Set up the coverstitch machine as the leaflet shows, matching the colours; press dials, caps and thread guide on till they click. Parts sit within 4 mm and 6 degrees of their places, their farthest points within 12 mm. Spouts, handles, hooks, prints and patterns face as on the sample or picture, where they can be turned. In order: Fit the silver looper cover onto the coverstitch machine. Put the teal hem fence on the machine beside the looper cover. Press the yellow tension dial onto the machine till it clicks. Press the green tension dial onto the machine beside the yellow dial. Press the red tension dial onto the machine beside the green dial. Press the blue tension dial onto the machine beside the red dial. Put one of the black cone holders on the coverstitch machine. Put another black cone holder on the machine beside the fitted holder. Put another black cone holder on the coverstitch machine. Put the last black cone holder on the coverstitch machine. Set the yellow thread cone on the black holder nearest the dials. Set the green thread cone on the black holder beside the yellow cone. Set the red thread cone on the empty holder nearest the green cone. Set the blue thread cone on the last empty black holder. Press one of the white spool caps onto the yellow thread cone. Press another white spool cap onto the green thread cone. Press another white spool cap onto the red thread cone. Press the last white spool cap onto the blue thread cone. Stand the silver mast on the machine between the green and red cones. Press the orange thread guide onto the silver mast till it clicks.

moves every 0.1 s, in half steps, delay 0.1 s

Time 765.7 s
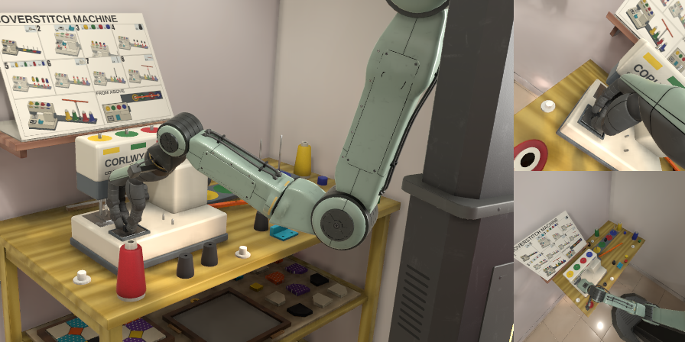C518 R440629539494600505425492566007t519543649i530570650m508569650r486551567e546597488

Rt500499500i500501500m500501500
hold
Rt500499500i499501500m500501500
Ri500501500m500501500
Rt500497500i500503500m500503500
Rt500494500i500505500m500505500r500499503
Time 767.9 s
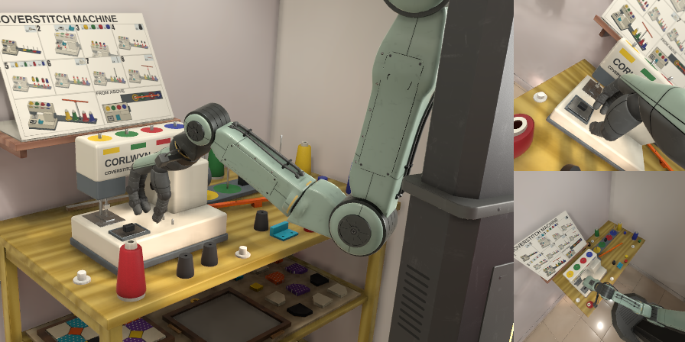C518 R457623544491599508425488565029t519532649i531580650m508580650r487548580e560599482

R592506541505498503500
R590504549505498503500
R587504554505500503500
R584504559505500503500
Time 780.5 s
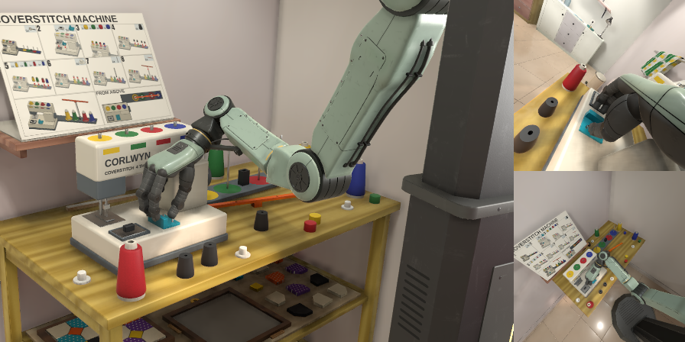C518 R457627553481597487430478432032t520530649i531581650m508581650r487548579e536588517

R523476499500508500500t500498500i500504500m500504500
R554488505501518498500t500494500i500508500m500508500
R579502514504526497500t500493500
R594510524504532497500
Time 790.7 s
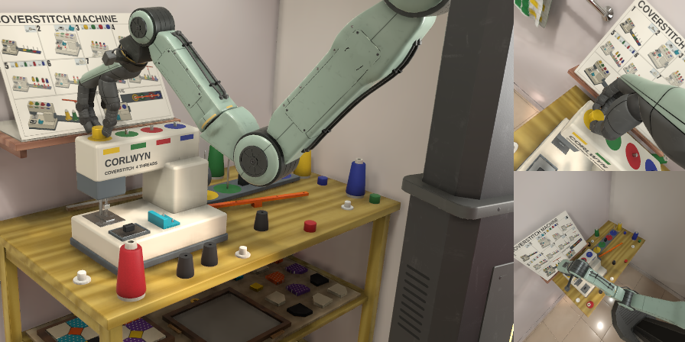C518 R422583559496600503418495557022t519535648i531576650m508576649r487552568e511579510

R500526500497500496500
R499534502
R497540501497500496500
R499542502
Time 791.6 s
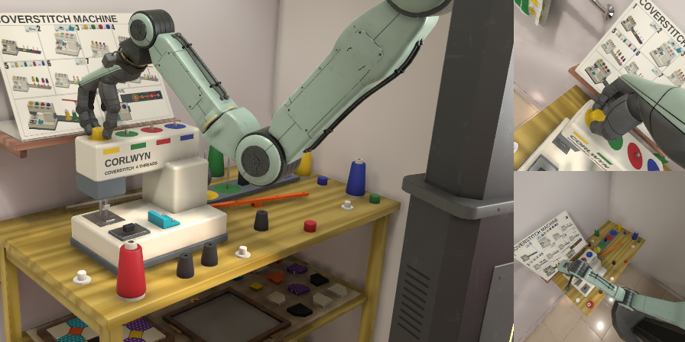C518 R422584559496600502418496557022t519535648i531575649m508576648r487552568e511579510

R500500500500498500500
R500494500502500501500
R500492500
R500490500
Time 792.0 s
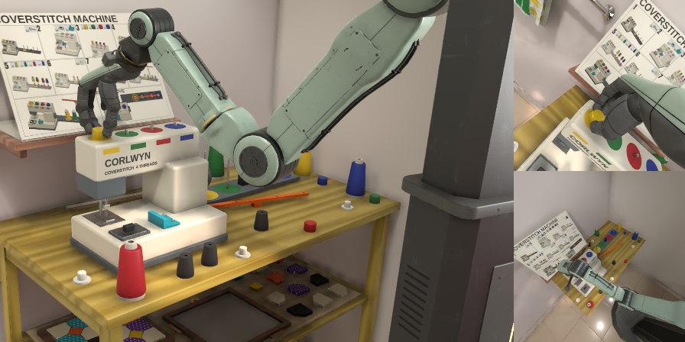C518 R422584559497600503418496557022t519535648i531575650m508576649r487552568e511579510

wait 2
Rt502515496i499493498m500494498
Rt500501500i500501500m500501500
Rt500499500
Ri500501500
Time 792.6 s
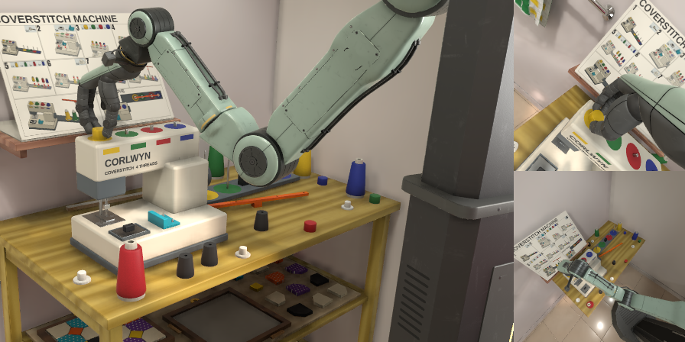C518 R422583559496600503418496557024t519534649i531576650m508577649r487552568e511579510

Ri500501500m500501500
Rt500500499
Rt500496500i500505500m500505500r500500501
Rt500492500i500509500m500509500r500498505
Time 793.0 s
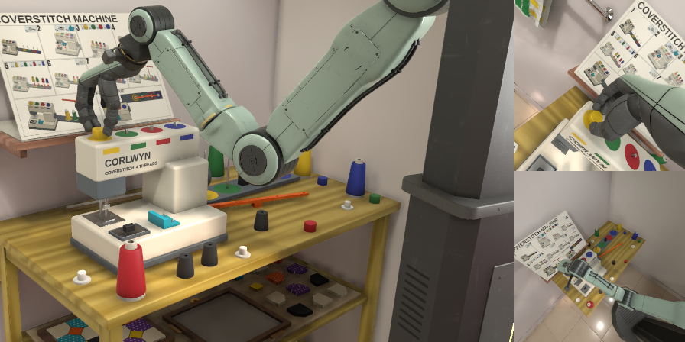C518 R421582559496600503418495557027t519532648i531578650m508579649r487552568e510579511

Rm500507500r500499506
Rt500496500i500505500r500499506
Rm500501500r500499506
Rr500498505
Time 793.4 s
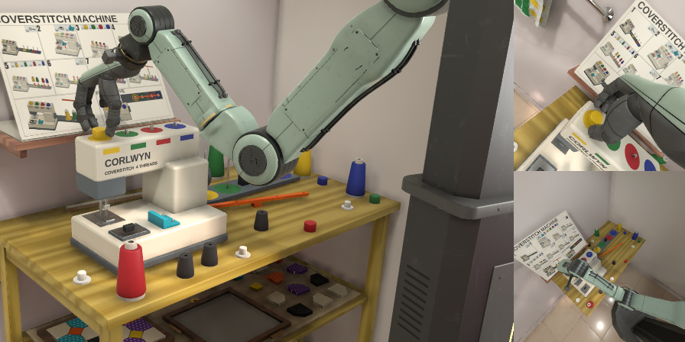C518 R422582559496600503418495557043t519525648i531586650m508586649r487551574e510579511

Rr500498504
hold
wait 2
R500494500
R500484500
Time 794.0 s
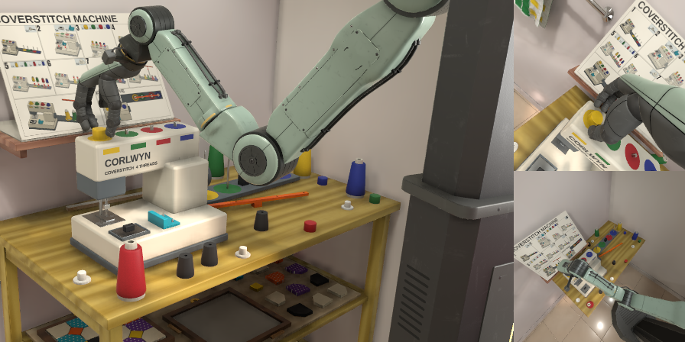C518 R422582559496600503418495557043t519525648i531587650m508587649r487548579e510579511

R502474501
R504468502
R522474514500504500500t501499500i500502500m500502500
R553484533499510502500
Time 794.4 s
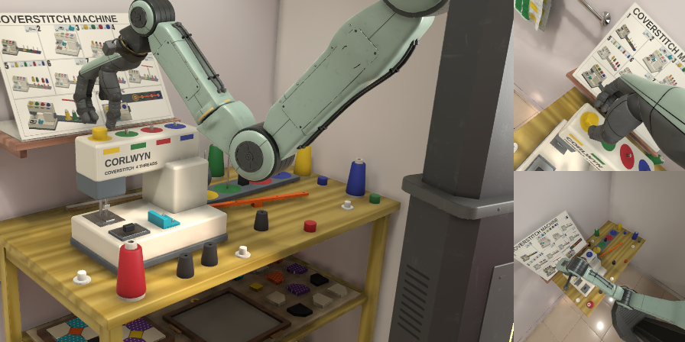C518 R422577560496600503418495557043t519525648i531587650m508587649r487548579e509577512

R575492546501512503500i500502500
R588498552501514503500t500499500
R590502552502514501500
R590506552502514501500
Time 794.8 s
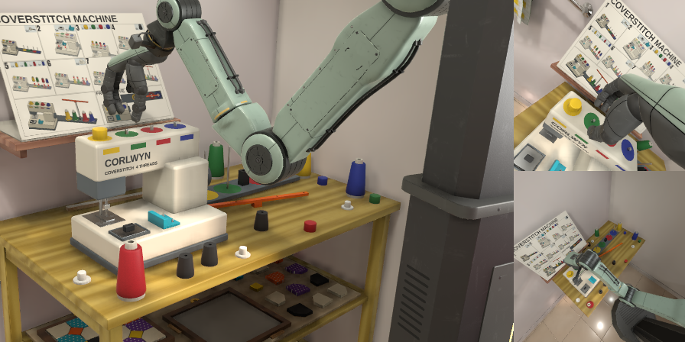C518 R439575570494600504424493565046t520524648i531589650m508589649r487548579e518581516

R589508553500516500500
R590510552500516500500
R591512550502514501500
R591514550503514499500
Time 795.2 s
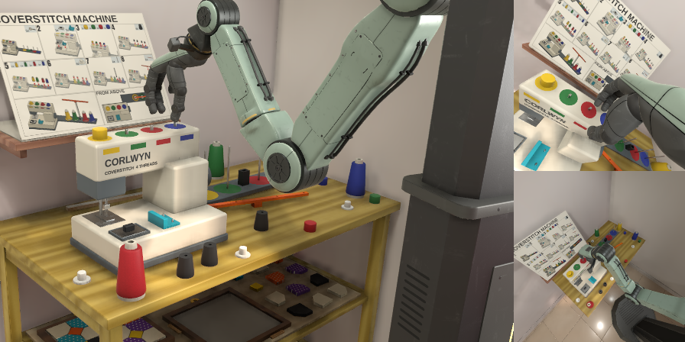C518 R457577580493600505431492572047t520523648i531589650m508589649r487548579e527585517

R590518547501516498500
R589520546500516500500
R589522546500514500500
R590526544501514498500
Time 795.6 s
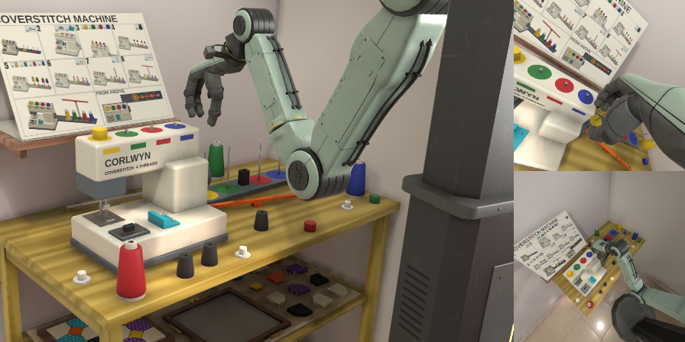C518 R480581593493600507441491580047t520523648i531589650m508589649r487548579e540589518

R591530543501516498500
R589532542501514498500
R588532543501514498500
R588536543500516500500
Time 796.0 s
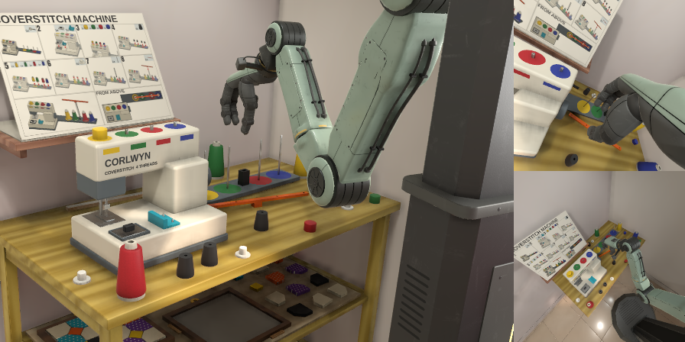C518 R498587601494600507449491586047t520523648i531589650m508589649r487548579e547591516

R588538543500516500500
R585538544501514498500
R585538544501514498500
R584538546501516498500
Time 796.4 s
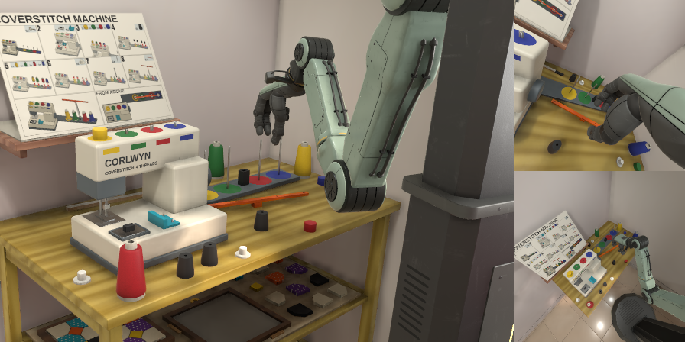C518 R517595611495600508459491591047t520523648i531589650m508589649r487548579e554593515

R584538546501516498500
R585538544501514498500
R585538544501514498500
R585538544501514498500
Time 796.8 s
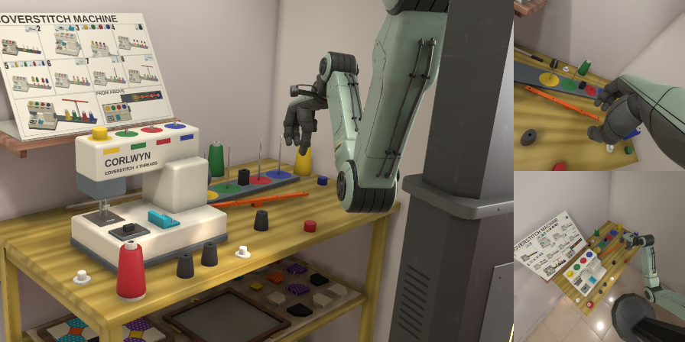C518 R536604621496600508470491595047t520523648i531589650m508589649r487548579e560593516

R586538542500516500500
R587538541502516501500
R588536539503514499500
R588536539501514498500
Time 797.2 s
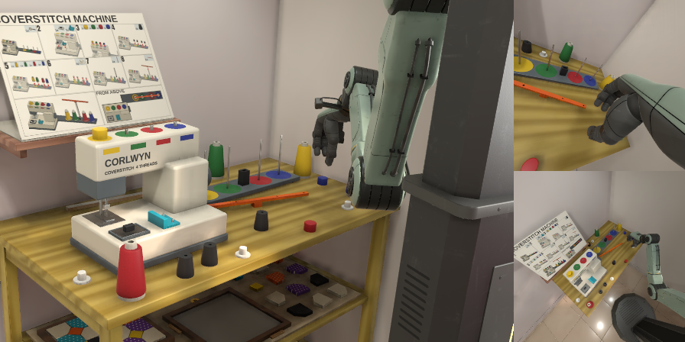C518 R559614632496600508482491598047t520523648i531589650m508589649r487548579e567591519

R588536539501514498500
R588538539501514498500
R585538540498514499500
R583540543498514499500
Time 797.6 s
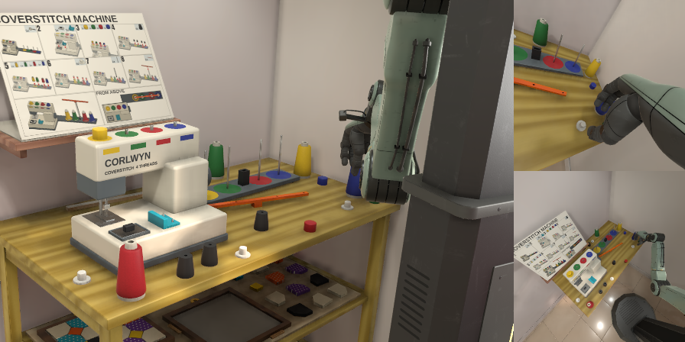C518 R576621639497600508491492599047t520523648i531589650m508589649r487548579e571589523

R576546548499514497500
R565552556499514497500
R547550555499512497500
R527542551500510496500
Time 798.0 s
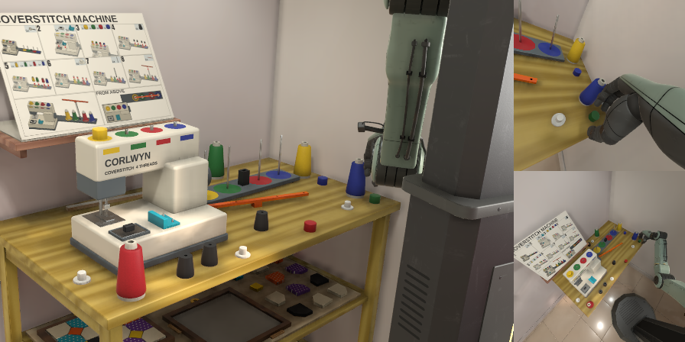C518 R593632649498600506502494600047t520523648i531589650m508589649r487548579e577584533

R510532540502506496500
R500522530501504498500
R496514520
R495506513
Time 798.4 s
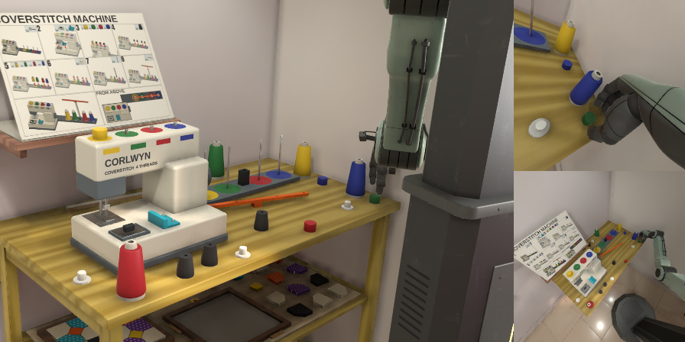C518 R598640659500600505508495600047t520523648i531589650m508589649r487548579e579576543

R496504507
hold
R499500502
hold
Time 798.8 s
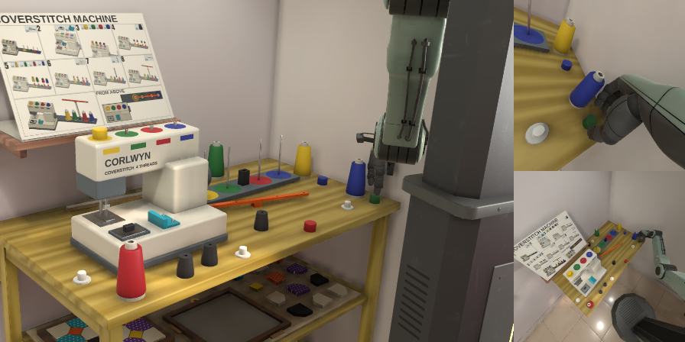C518 R597641660500600505508495600047t520523648i531589650m508589649r487548579e579575544

hold
hold
R499508497
R499516497
R499524497
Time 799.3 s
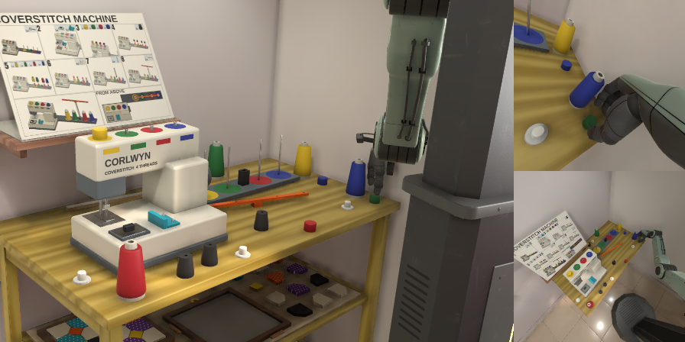C518 R597641660500600505508495600047t520523648i531589650m508589649r487548579e579576544

R501526498
R501524498
R500518500t500502500i500498500m500499500
R500510500t500505500i500495500m500496500
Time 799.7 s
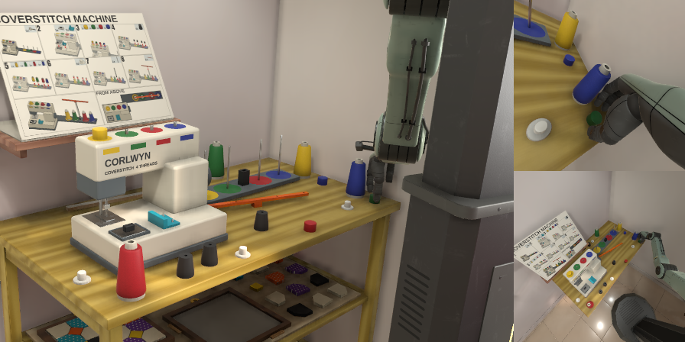C518 R597647660500600505507495600047t520523648i531589650m508589649r487548579e579575544

R500504500
Rt500504500i500495500m500496500
Rt500503500i500495500m500496500
Rt500503500i500495500m500496500
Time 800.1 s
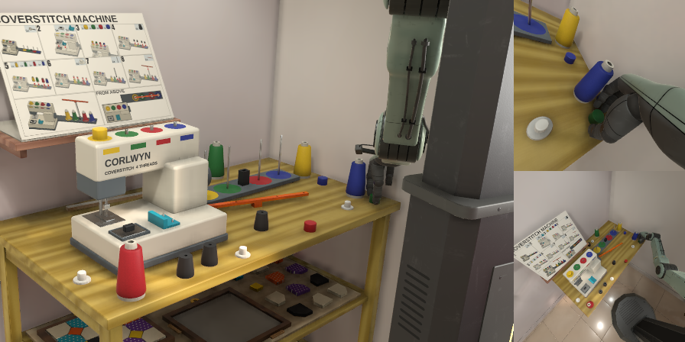C518 R597649660500600505507495600037t520528648i531584650m508585649r487548579e580575545

Rt500503500i500495500m500496500
Rt500504500i500495500m500496500
Rt500504500i500495500m500496500
Rt500504500i500495500m500496500
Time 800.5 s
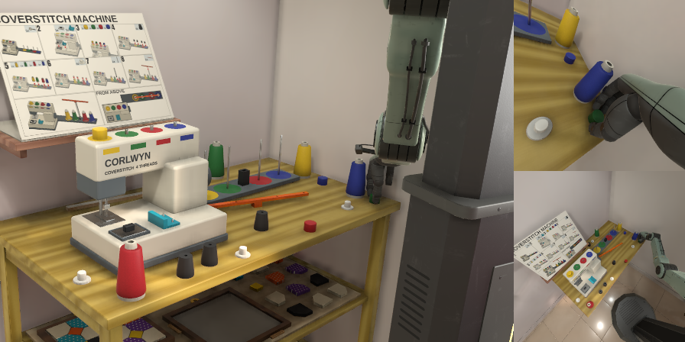C518 R597649660500600505508495600028t520531649i531578650m508580650r487548579e580575545

Rt500499500i499500500m500496500
Rt500506499i499497499m500498499
Rt501517495i499492497m500494497r500501497
Rt502527492i499488496m500491496r500500496
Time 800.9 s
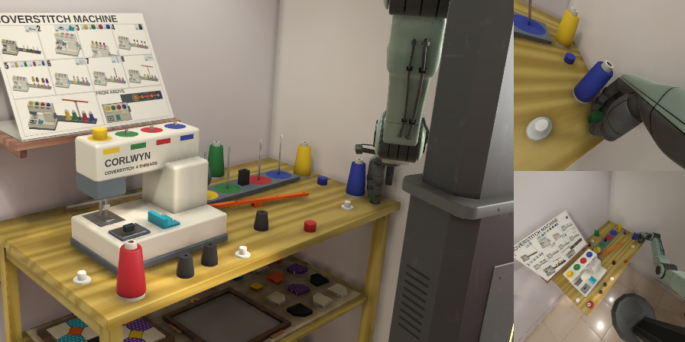C518 R597648660500600505508495600025t520532649i530576650m508577650r487548579e580575545

Rt502520494i499490497m500492497
Rt502520495i498490497m499491497r500500497
Rr500500497
Rr500500497
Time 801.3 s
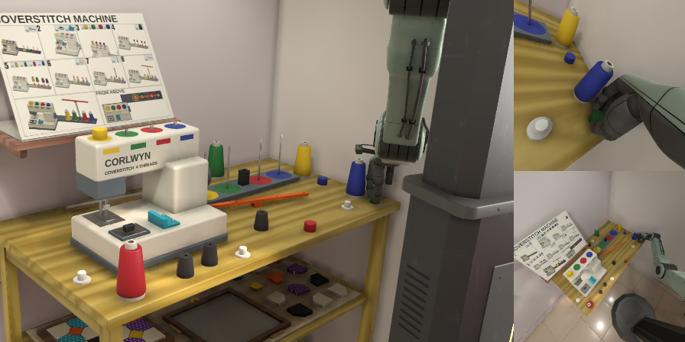C518 R597649660500600505508495600022t519534648i531575650m508577649r487548575e580575545

R500492500r500501497
R500480500r500501497
R499464497
R499450493r500501497
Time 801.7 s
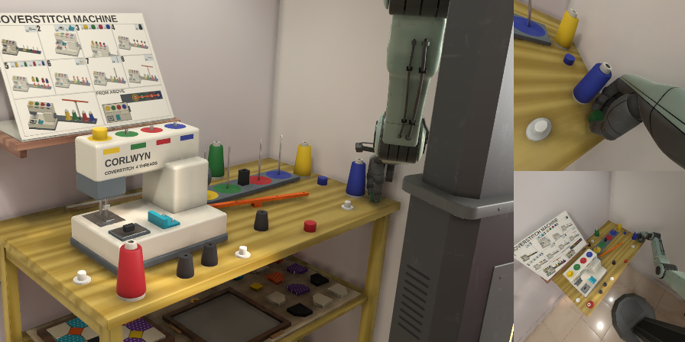C518 R597646660500600505508495600022t519535649i531575650m508577649r487549571e579575544

R497438480
R493426471500498500500t503524492i498487496m500489495r500501498
R481428460500494500500t503527491i498486496m500488495r500502499
R469436449502492501500t503528490i498485495m500487494
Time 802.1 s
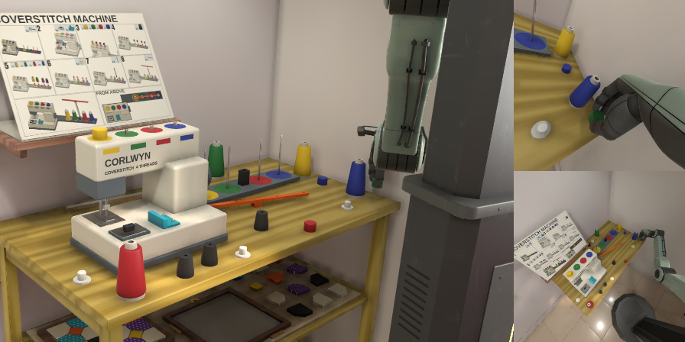C518 R596631655501600506506494600022t519535649i531575650m508577649r487551568e578581536

R456446439501490503500
R445454434499488502500m499487495
R434460432497488501500
R425464436497486501500
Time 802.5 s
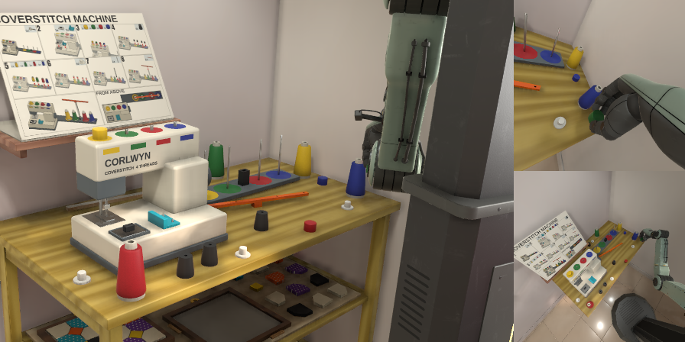C518 R587620643500600508500492600021t519535648i532574650m508577649r487552568e574587528

R420468443499486502500
R414470449499486502500
R410468456497486501500
R409468462497486501500
